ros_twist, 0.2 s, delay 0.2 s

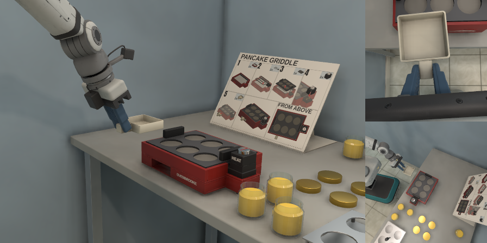R 556 72 153, 44 -8 -90, -17 -99 0, 21. Base. Camera -110 -589 414, 78 57 -26, 59 -80 2

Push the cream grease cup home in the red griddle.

twist: {linear: {x: 0.004, y: -0.003, z: -0.048}, angular: {x: 0.00, y: 0.00, z: 0.00}}
gripper: {position: 0.000}
cmd_vel: {linear: {x: 0.000, y: 0.000}, angular: {z: 0.00}}
